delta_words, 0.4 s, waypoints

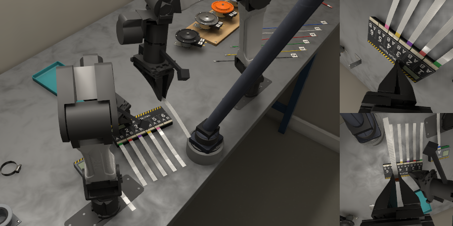R 7 655 707, -5 99 -16, -77 -14 -62, 10. L -82 764 715, 26 84 47, -61 52 -60, 0. Camera 795, 3 71 70, 100 -4 0

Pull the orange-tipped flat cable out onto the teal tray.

R left 112 up 13 away 87 tipaway 5 ccw 8 tipleft 15 close 4
